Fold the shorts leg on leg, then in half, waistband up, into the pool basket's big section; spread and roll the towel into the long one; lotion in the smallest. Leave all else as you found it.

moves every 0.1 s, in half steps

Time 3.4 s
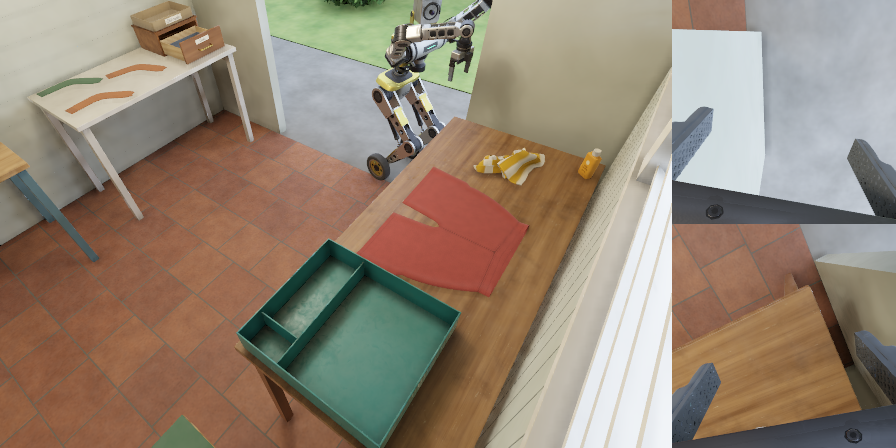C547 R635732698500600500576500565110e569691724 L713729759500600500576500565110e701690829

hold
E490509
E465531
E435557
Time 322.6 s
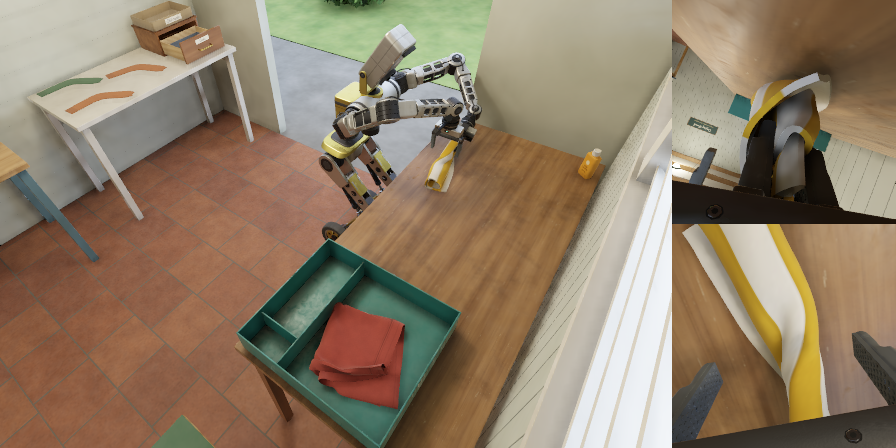C547 R606765597500600500420500560106e540697573 L621779619446541427584519448015e637728724

L505502496519486526500e500500497
L505502496521486527500
L505502496521486527500e502506499
L503502498519486526500
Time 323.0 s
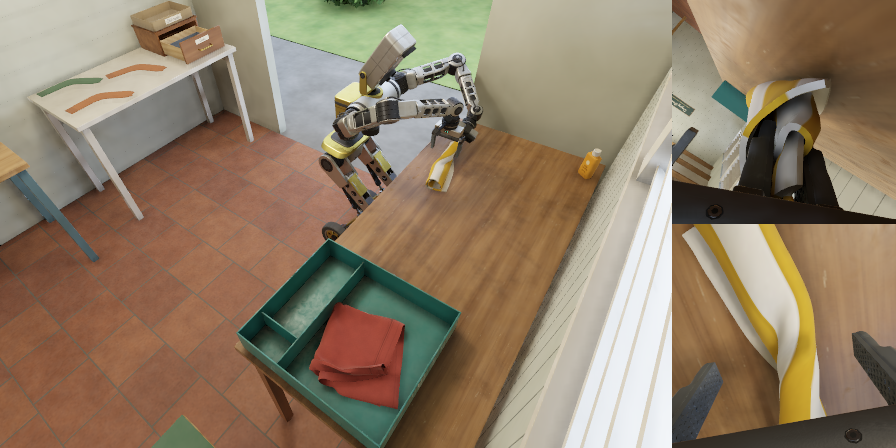C547 R606765597500600500420500560106e539698573 L622779618445541427582544464015e637729722

L503504498519484526500
L505502496518486524500
L503502498512492516500
hold
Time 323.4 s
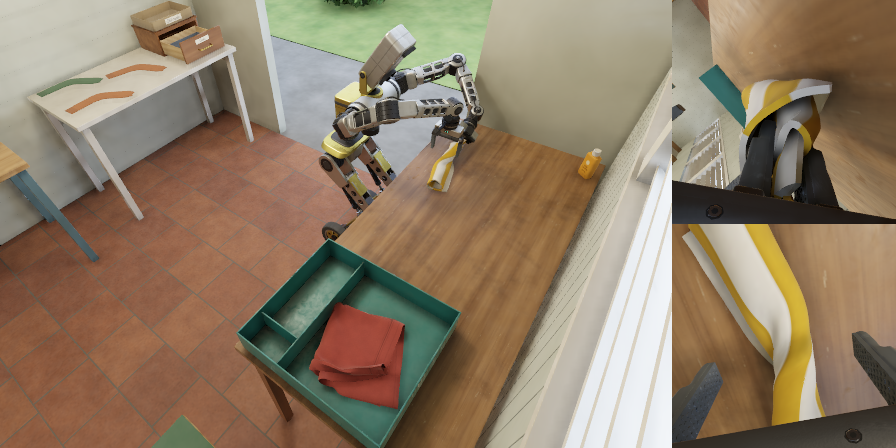C547 R606765597500600500420500560106e540697573 L623780617446541427577560476015e637728721

hold
hold
R505530504496496495500
R509558506493490490500
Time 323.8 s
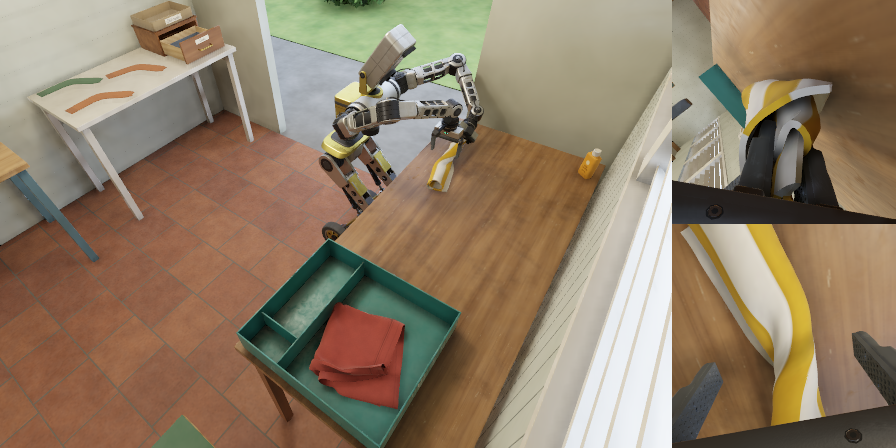C547 R607769598502600498418503558106e540698573 L623780617445541427576561477015e637728721

R510572507493488488500
R509568506493490488497
R505558504495494494500
R503546500498498497497
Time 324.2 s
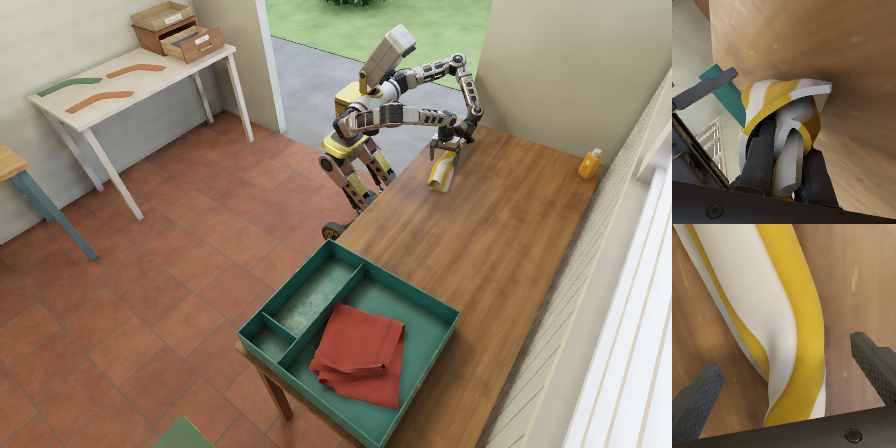C547 R609783599509599494416510553100e543701573 L623780617445541427576561477015e637728721

R502540499
R502538499500500500490
R501524502
R500510500500500500490
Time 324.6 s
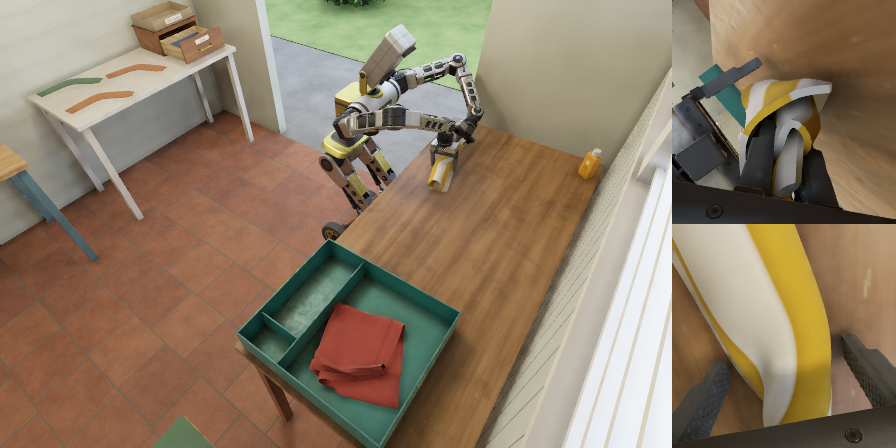C547 R609789599509599494416511553080e545704573 L623780617445541427576561477015e637728721

hold
R499502498500500500490
R500502500
R500502500
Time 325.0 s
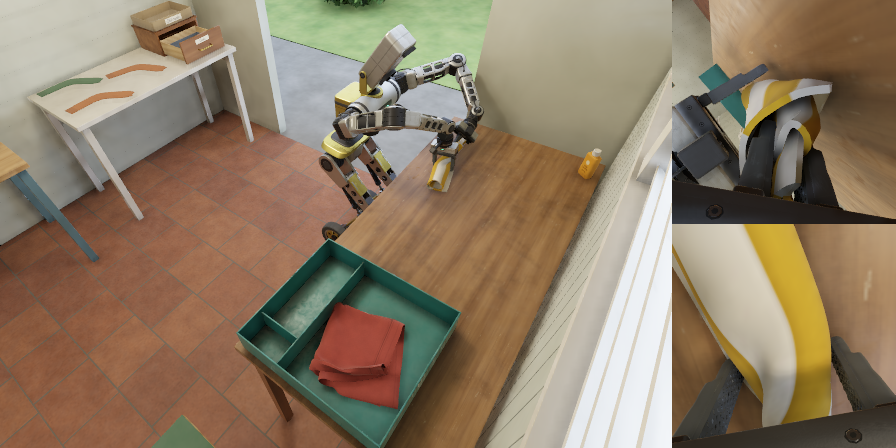C547 R609790599509599494416511552070e545705573 L623780617445541427576561477015e637728721

R500502500500500500490
R500500500
hold
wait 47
R500500500500500500490
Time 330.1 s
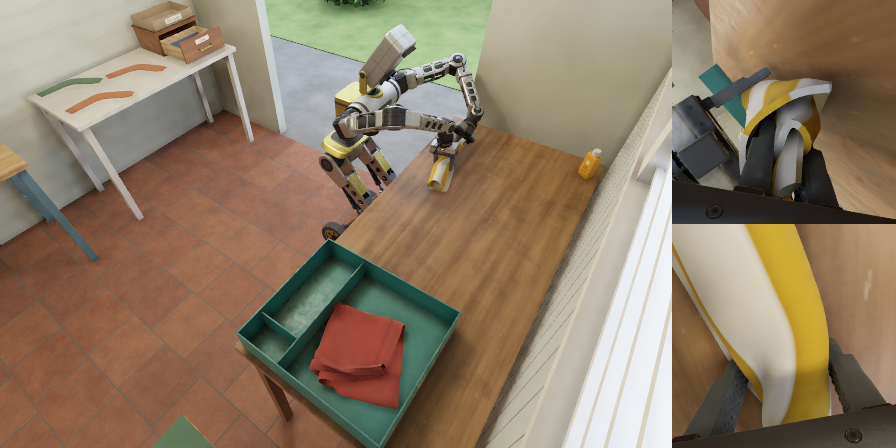C547 R609790599509599494416511552060e545705573 L623780617445541427576561477015e637728721

hold
R500498500
hold
hold
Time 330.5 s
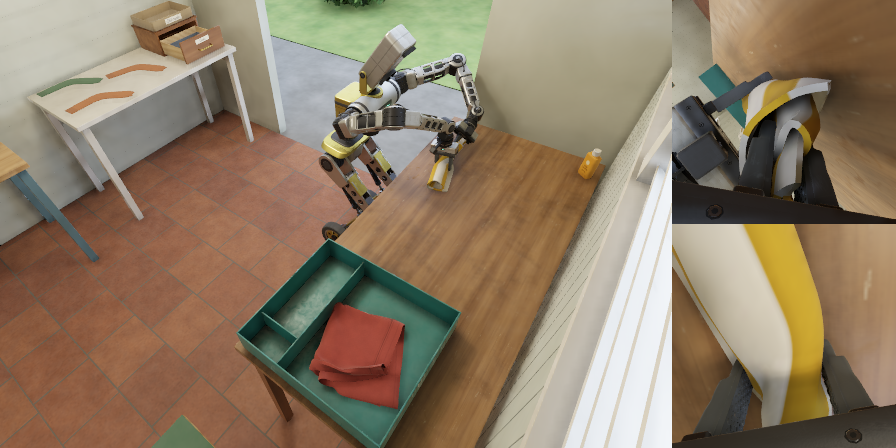C547 R609790599509599494416511552051e545705573 L623780617445541427576561477015e637728721

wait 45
R500500500500500500490
hold
hold
R500498500500500500497
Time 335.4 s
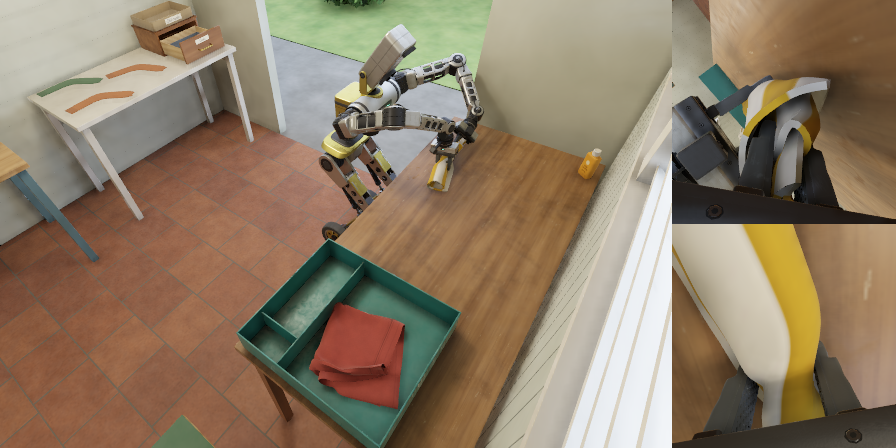C547 R609790599509599494416511552041e545705573 L623780617445541427576561477015e637728721

hold
R500500500
R500502500500500500492
R500500500
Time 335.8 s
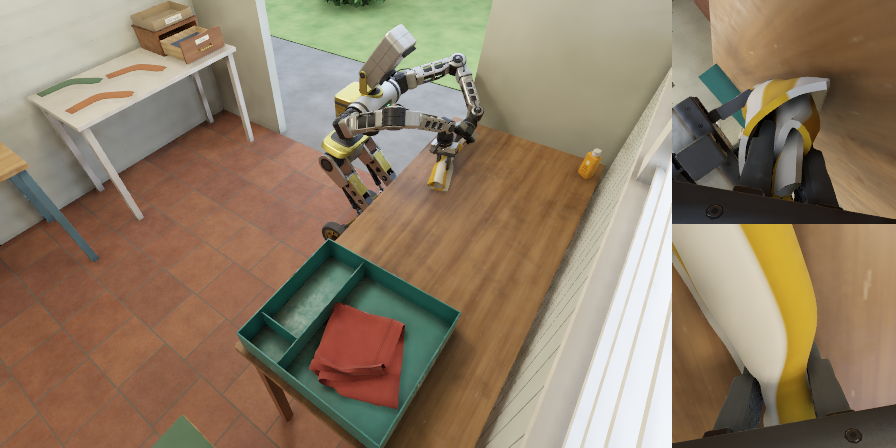C547 R609789599509599494416511552032e545704573 L623780617445541427576561477015e637728721

R500498500500500500490
R500496500
R500496500500500500490
R500496500
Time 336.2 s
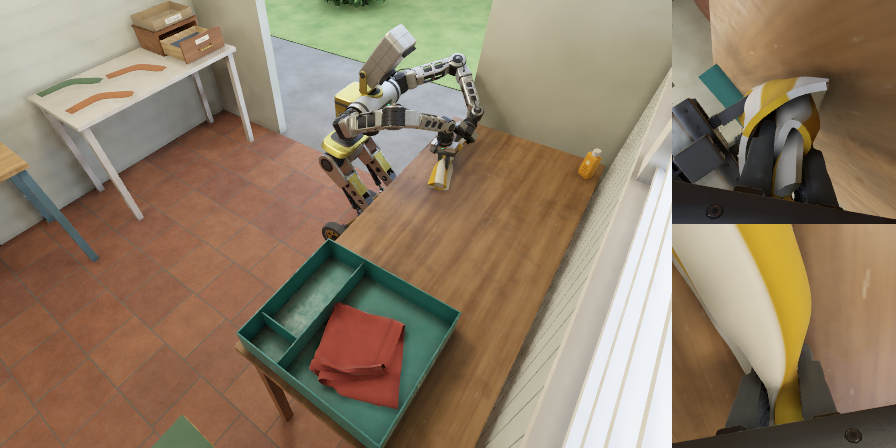C547 R609789599509599494415511552020e545704573 L623780617445541427576561477015e637728721

R500496500
hold
R500498500500500500493
R500500500500500500504
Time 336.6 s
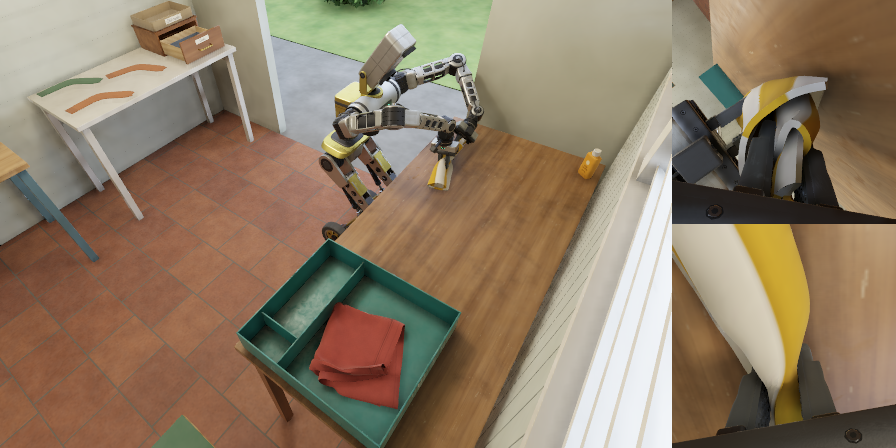C547 R609788599509599494415510552020e545704573 L623780617445541427576561477015e637728721

hold
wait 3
L500496500496504491500
L500494500488510481500
L498494501483512478500
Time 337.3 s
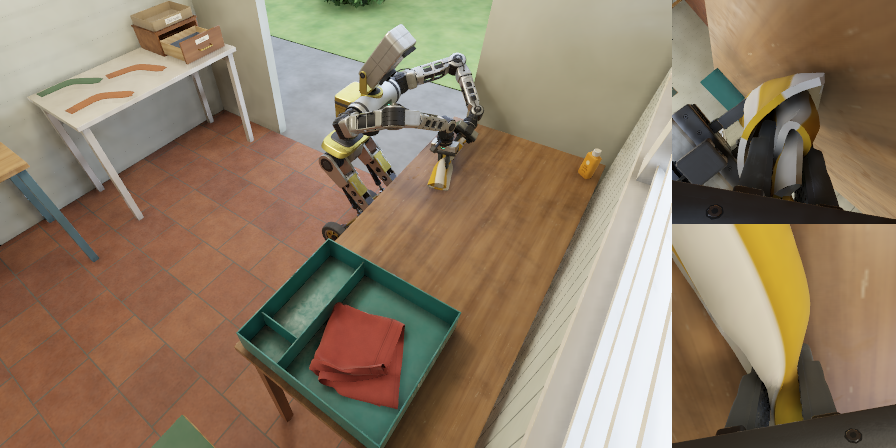C547 R609788599509599494415510552020e545704573 L623779617446541427579554472015e637728721

L498494501483512478500
L500494500482514476500
L499494498482514476500
L498494501483512478500
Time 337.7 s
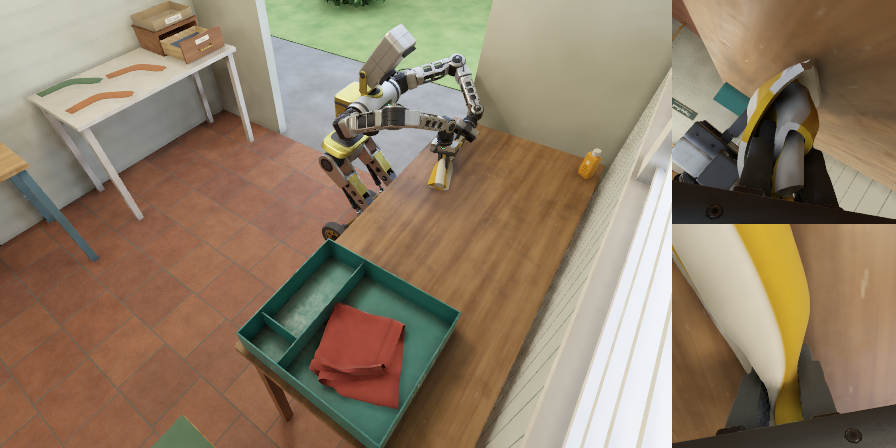C547 R609788599509599494415510552020e545704573 L623778617446541427583536458015e637729723

L498492501483512478500
L500494500482514476500
L500496500482514476500
L500498500481514474500
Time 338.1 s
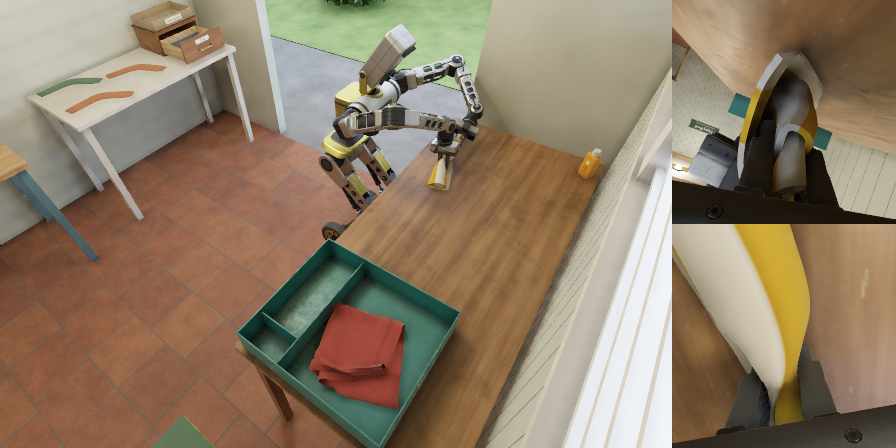C547 R609788599509599494415510552020e545704573 L622777617446541427583515446015e637731724

L497502500479516473500
L497504500478516471500
L500506500478516471500
L500504500478516471500
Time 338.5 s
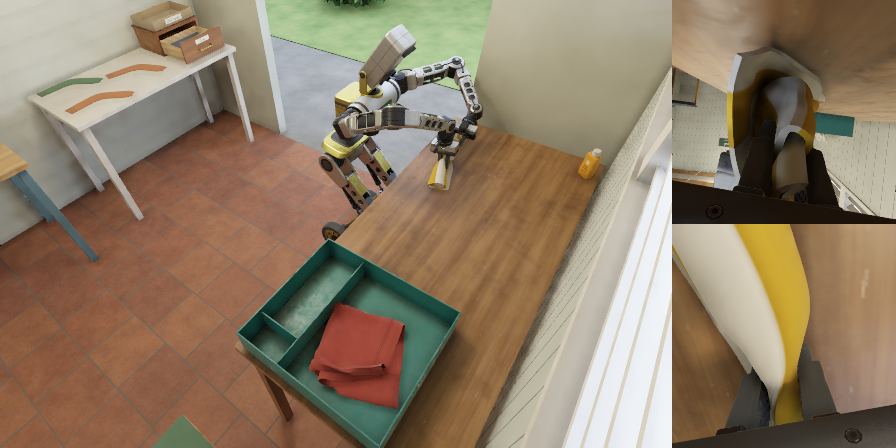C547 R609788599509599494415510552020e545704573 L622777617445541427577489437015e637734725

L500506500479516473500
L498506501479514473500
L500504500479514473505
L500502500486510481500
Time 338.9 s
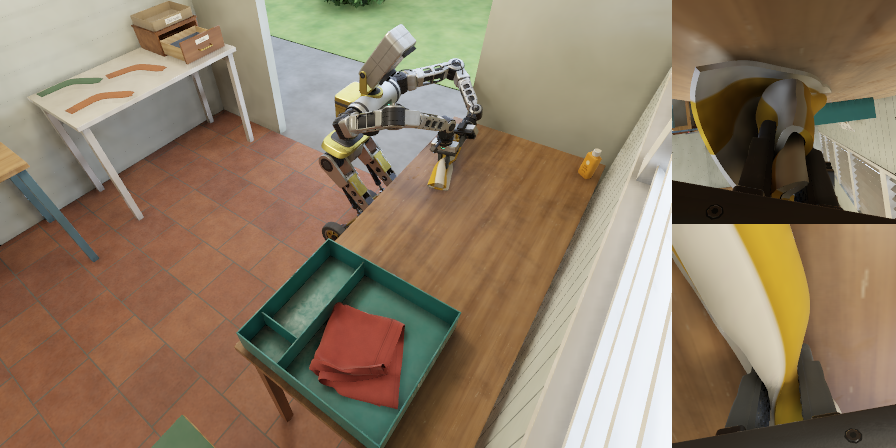C547 R609788599509599494415510552020e545704573 L622779617446541427566467433015e637737725

L500500500493506490510
L498502501496504495500
L501500502496502495500
L507498510497504492500
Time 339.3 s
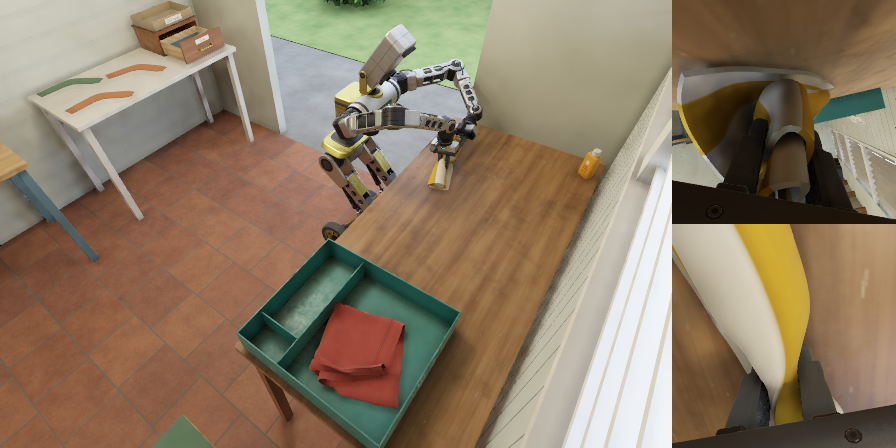C547 R609788599509599494415510552020e545704573 L622779617445541427560457432028e637737726

L513496518494506489500
L517496522493506490500
L517498522493504490500
L517498522494504489500
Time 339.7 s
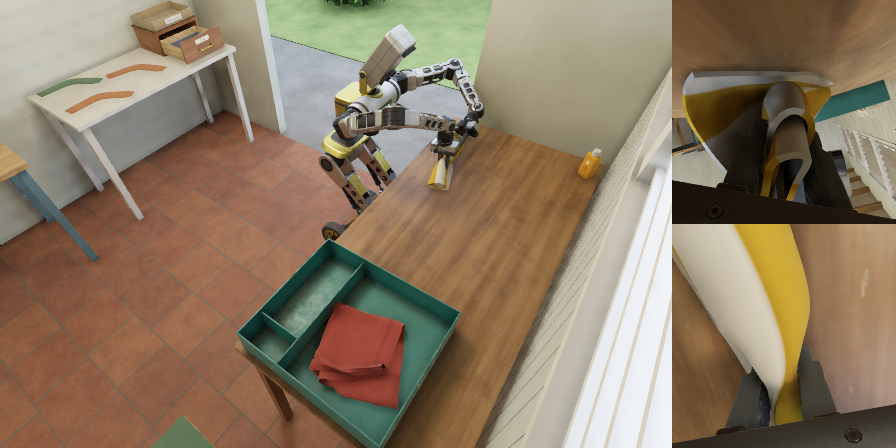C547 R609788599509599494415510552020e545704573 L625778621445541427554451432028e636738729

L517496522493506488503
L516496521493506488500
L517496522493506488500
L519490526490510483500
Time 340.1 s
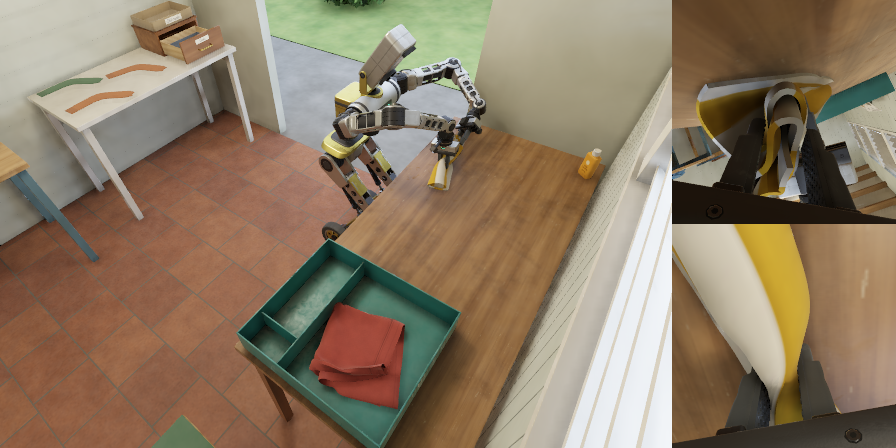C547 R609788599509599494415510552020e545704573 L629777626446542427546442433031e635738733

L522484529486514478504
L523482530485516474500
L523482530484516472500
L523484530485516474500
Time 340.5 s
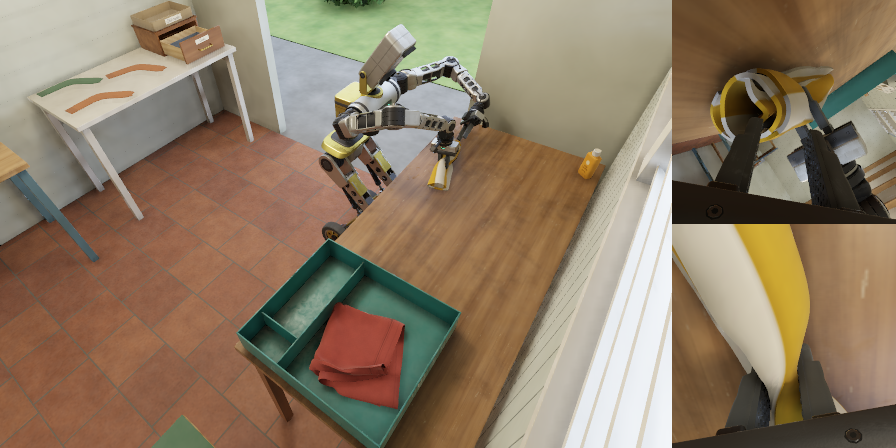C547 R609788599509599494415510552020e545704573 L634774633447544428526428436035e633738737

L522484529485516474505
L522482529485516474500
L522484529485514476500
L513490518491508484500
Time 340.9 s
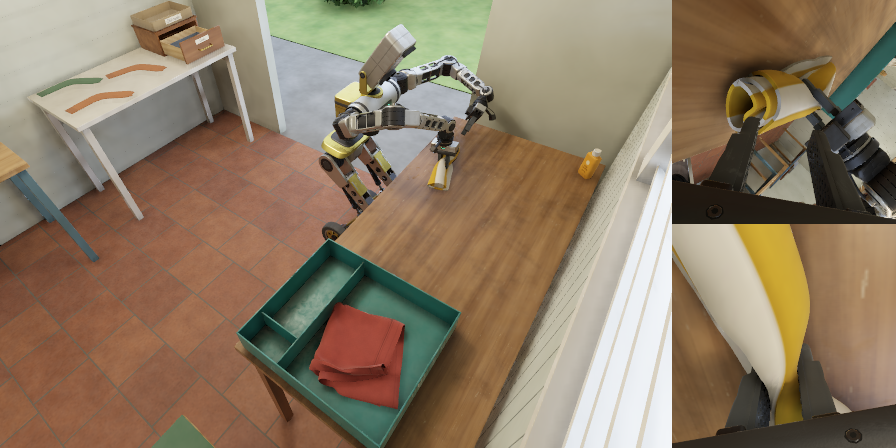C547 R609788599509599494415510552020e545704573 L638770639447547429504418443040e631738740

hold
L500500500
hold
R500498500 L501500502499500498504
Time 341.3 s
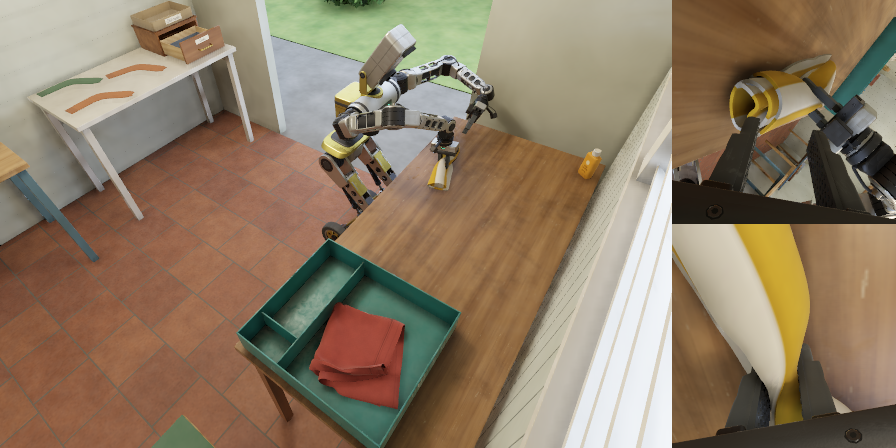C547 R609788599509599494415510552020e545704573 L639770640448547429501417444040e631738741

R500490500 L506494508493502488500
R500480500503502500500 L511490514485502476504
R500476500504502502500 L514488519481502469500
R498476501502500503500 L514488519481502469503
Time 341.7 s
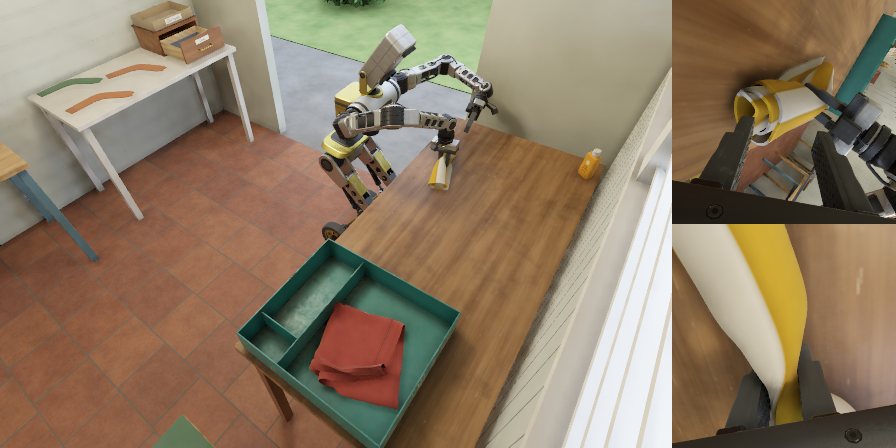C547 R609785599508600495416509553020e544703572 L641768642452548426491414450048e629739745

R499476498502500503500 L514488519481502469500
R499476498502502503500 L514488519481502469504
R499476498502502503500 L514486519481502469500
R498474501 L514488519483502470504
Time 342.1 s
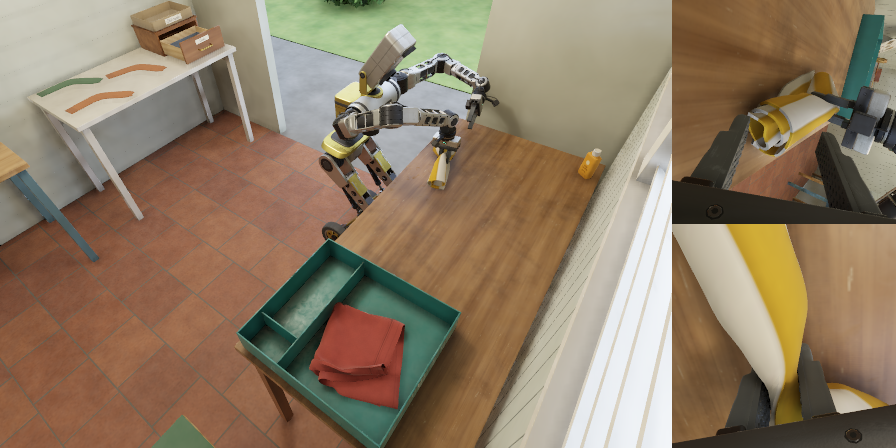C547 R608780598506600497416506554020e543702572 L644765647464547419466413465055e624740751

R496470498501502502500 L514488522487502470500
R492468496501504502500 L514490522492500466503
R491466494502504503500 L514492522493500465500
R489466496 L516492521496500465504
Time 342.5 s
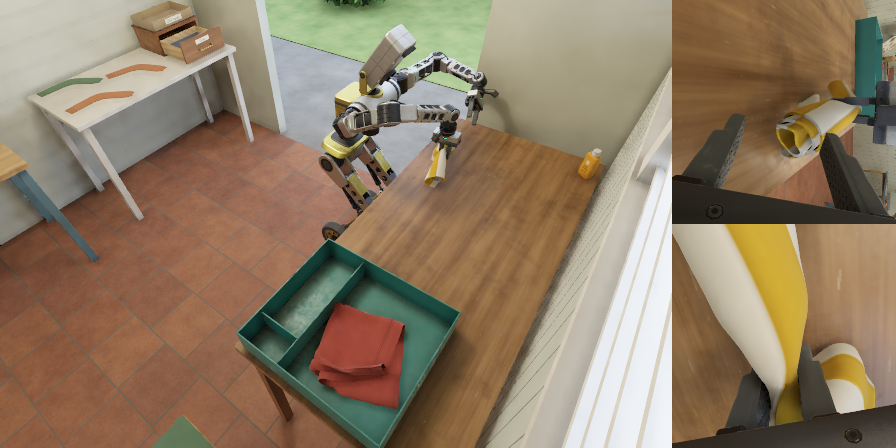C547 R607774598505600498417505555020e540700572 L647763651474548416448420471062e620740757

R491466494501502502500 L516492521496498465500
R490464493501504502500 L516490521493498465503
R490464493 L515490524493500465500
R491466494500502503500 L514490522495500466504
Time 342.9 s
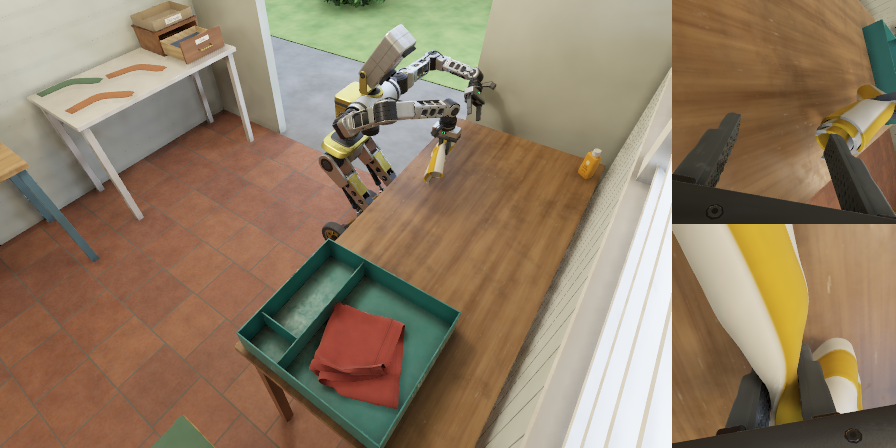C547 R605765596503600499418503557020e537697572 L651761656489549414427437474069e615741762

R491466494502504503500 L514490522495498466500
R491466494502504503500 L516490521496498465504
R491466494 L516488521496498465500
R491464494501502502500 L516488521493500465503
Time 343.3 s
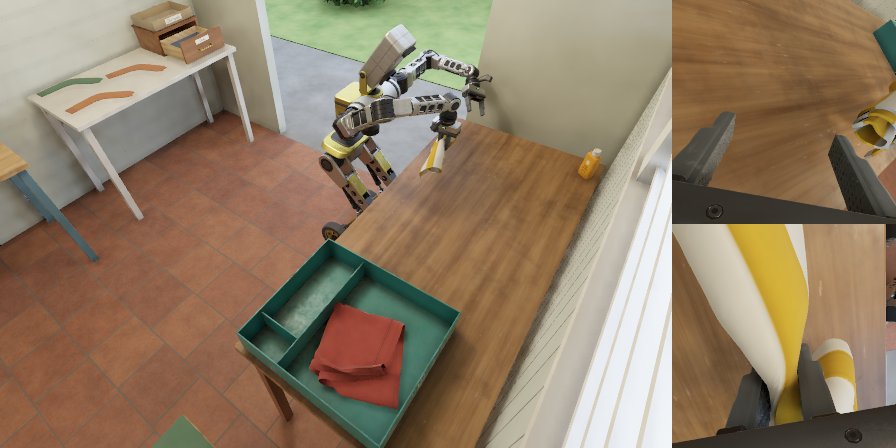C547 R603758595501600500419501558020e534695572 L654759661502548412413457474077e609741766

R491464494501504502500e493494500 L514490522493500465500e473514518
R491468494501504502500e488486507 L513490520496498468500
R493480498 L508492511497500480500
L504498505
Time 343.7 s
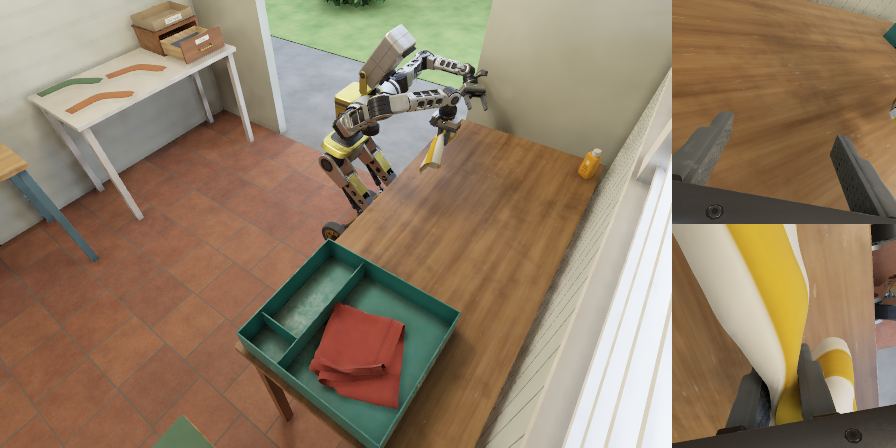C547 R601751594501600500420501560020e532692573 L657757665513543410406477476080e605744769

hold
hold
hold
hold
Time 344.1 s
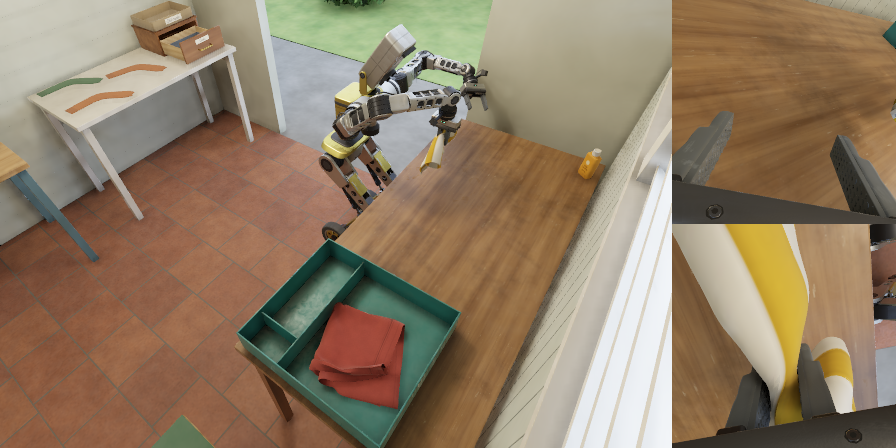C547 R601752594501600500420500560020e532692573 L657757665513543410406477476080e605744769

hold
hold
hold
hold
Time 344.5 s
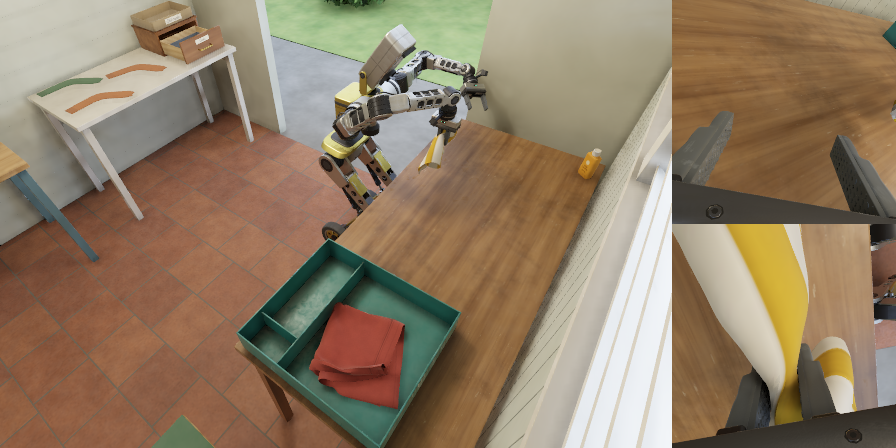C547 R601752594501600500420500560020e532692573 L657757665512543410406477476080e605744769

hold
hold
hold
hold
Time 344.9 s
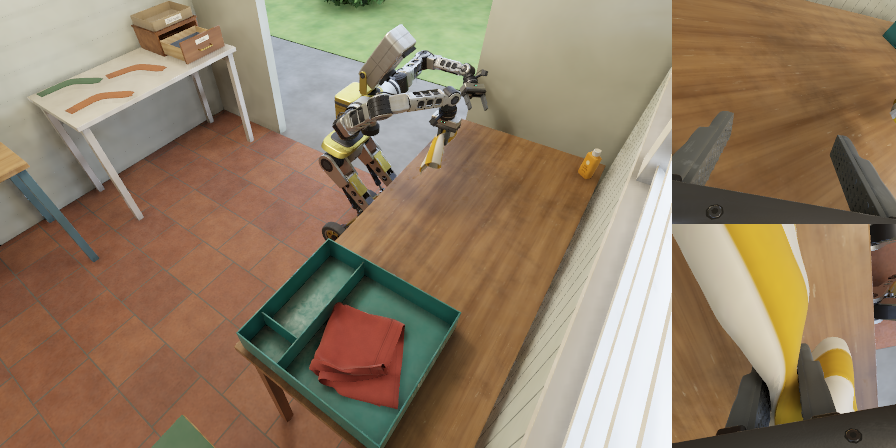C547 R601752594501600500420500560020e532692573 L657757665512543410406477476080e605744769

hold
hold
hold
hold
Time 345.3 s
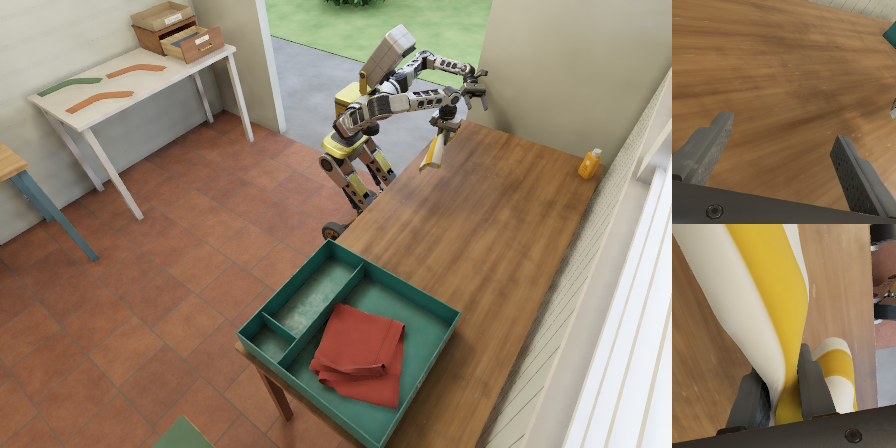C547 R601752594501600500420500560020e532692573 L657757665512543410406477476080e605744769

hold
hold
B501500497
B502500490
B505500478
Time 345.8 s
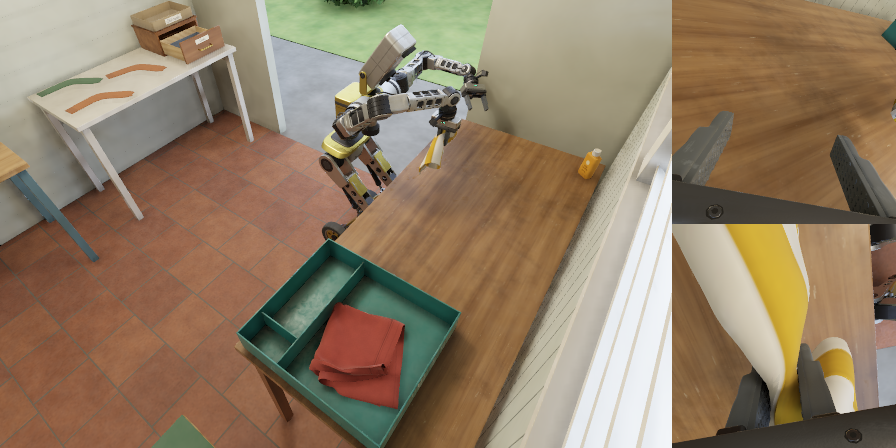C547 R600752593501600500421500561020e531692572 L657757663511543410406477477080e606744768

R499500498 L499500498 B508500466
B510500456
L500500497 B512499447
R499498499500502500500 B514499438
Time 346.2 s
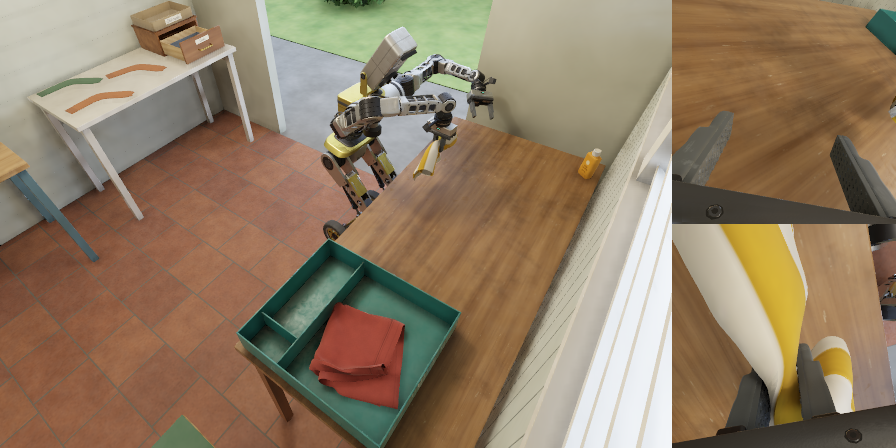C547 R593752581501600500429500570020e522692569 L658757643500543410403477489080e621744754

L500500497 B515499431
B516499427
B517499424
B518499422
